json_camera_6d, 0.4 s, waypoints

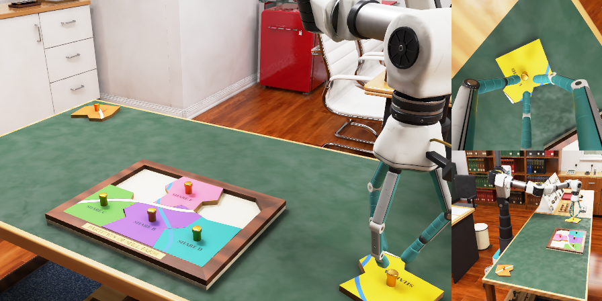R 231 143 672, 0 91 42, -97 -10 22, 27, tips 0 -20 200, 17 10 199, -17 9 199. Base. Camera 471, 0 -91 -41
{"arm": {"position": [0.231, 0.143, 0.672], "rotation": [-0.242, 0.408, -0.880, -0.970, -0.101, 0.220], "gripper": 0.027, "thumb": [0.000, -0.020, 0.200], "index": [0.017, 0.010, 0.199], "middle": [-0.017, 0.009, 0.199]}, "base": [0.000, 0.000, 0.000]}

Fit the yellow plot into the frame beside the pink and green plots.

{"arm": {"position": [0.238, 0.179, 0.684], "rotation": [-0.240, 0.404, -0.883, -0.971, -0.098, 0.220], "gripper": 0.027, "thumb": [0.000, -0.019, 0.199], "index": [0.017, 0.010, 0.198], "middle": [-0.017, 0.010, 0.198]}, "base": [0.000, 0.000, 0.000]}
